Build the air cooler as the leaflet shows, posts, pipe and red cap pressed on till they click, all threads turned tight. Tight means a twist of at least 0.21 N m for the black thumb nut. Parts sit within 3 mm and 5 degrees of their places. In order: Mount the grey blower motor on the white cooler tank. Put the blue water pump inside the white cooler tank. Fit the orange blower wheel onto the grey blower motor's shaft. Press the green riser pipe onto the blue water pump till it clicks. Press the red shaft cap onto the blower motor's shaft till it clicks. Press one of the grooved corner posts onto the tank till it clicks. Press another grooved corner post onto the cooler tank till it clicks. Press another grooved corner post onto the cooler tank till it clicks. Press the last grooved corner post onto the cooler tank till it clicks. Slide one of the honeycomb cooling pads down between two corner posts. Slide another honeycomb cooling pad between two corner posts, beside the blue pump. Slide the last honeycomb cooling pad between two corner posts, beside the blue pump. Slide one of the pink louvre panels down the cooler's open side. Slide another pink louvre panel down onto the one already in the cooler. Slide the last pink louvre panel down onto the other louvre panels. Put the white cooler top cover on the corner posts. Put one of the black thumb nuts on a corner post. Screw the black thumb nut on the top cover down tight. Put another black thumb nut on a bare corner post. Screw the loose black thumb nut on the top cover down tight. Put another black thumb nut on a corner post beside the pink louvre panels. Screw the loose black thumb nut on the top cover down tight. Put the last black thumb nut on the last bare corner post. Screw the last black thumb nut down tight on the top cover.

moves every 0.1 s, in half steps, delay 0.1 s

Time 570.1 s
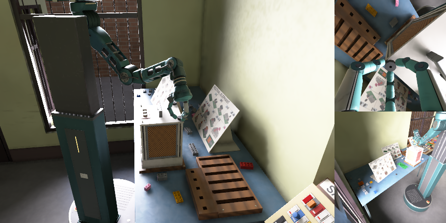C526 R516626491500600500441500581030t500476652i520512651m480512652e449589533

R499500498499440498500
Rt500499500i501501500
R500500500i501501500
hold
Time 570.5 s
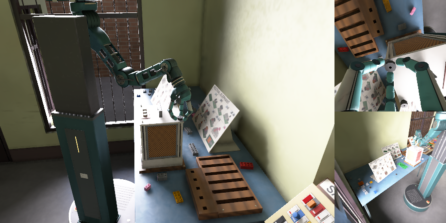C526 R515625491500600500422501563033t500475652i521512652m479512652e447590532

Rm500500501
hold
R498500501
hold
R498502501
hold
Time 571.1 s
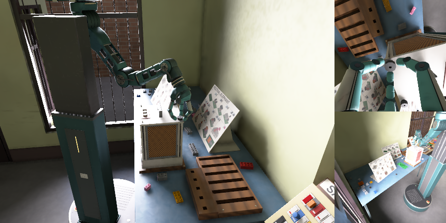C526 R515626491500600500422500563034t500475652i522513652m478512653e447590532

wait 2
Rt500504501i497498501m505497500
hold
R499500498500504500500t500505500i496498500
R500500500500514500500t500503499i497498499m504498499
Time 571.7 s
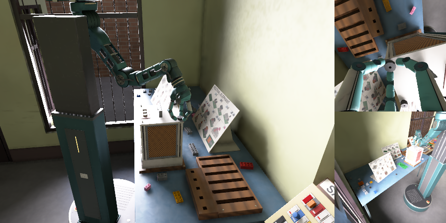C526 R515626491500600500423500563027t500478653i520511653m482511653e447590532

R498500501501544502500t500506498i493496497m508495496
R498500501501576502500
R500500500500594500500t500505497
R500498500500600500500t500506497i495497497m507496496
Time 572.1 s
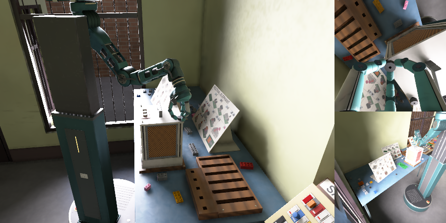C526 R515626491500600501451499587023t500480653i517510652m483510652e451588534

R500498500500600500500i494496497m508495496
R500498500498600501500t500509496i491495495m511494494
R500498500498598501500t500511496i488493494m514492493
R500498500500598500500t500512495i486492493m516491492
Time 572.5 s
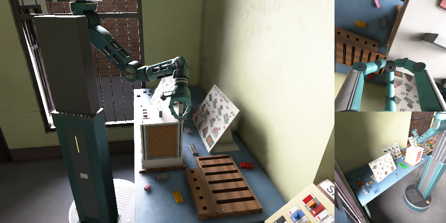C526 R515626491500600500520500598022t500480652i517510651m484509652e460578533

R500498500500598500500
R499498498500592500500t500510496i488493494m514492493
R497496499498560501500t500512495i486492493m515491492
Rt500510496i489493494m513492493
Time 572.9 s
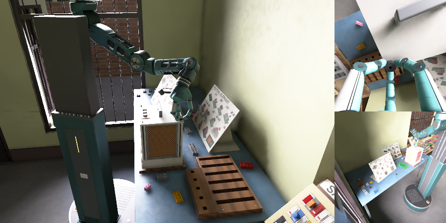C526 R515626491500600500576500565022t500481652i517510652m484509652e468564528

R498498501500504500500t500508496i491494495m511493494
Rt500507497i492495496m509494495
Rt500506497i493495496
Rt500505498i494497498m507496497
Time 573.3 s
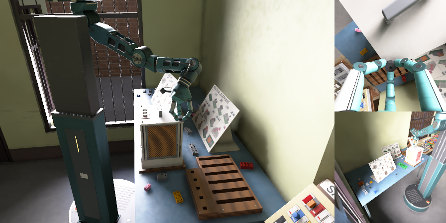C526 R515626491500600500579500561022t500480652i517510652m483510652e469563528

R500498500500498500500t500502499i498499499m503498499
Rt500499500i501500500m499500500
R500498500500496500500t500499500
R498498501500488500500t500498500i501501500m499501500
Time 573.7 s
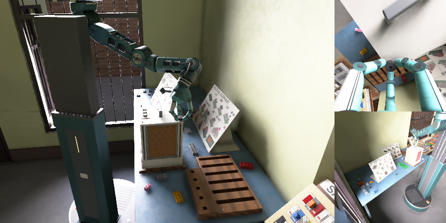C526 R515626491500600500578500563025t500479652i518511652m482510653e469563528

R500500500500456500500t500498500i502501500m498501500
R500502500502422499500t500497500i503502500m497502500
R498500501500404500500i502501500
R497500502499402498500m498501500
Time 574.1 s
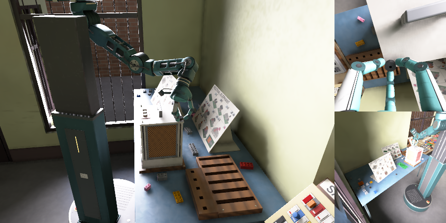C526 R516626491500600500542500591031t500476652i521512652m480512653e462575532

R498500501500402500500
R497500499500402500500i501500500m499501500
R499500498500402500500t500499500
R499500498500402500500
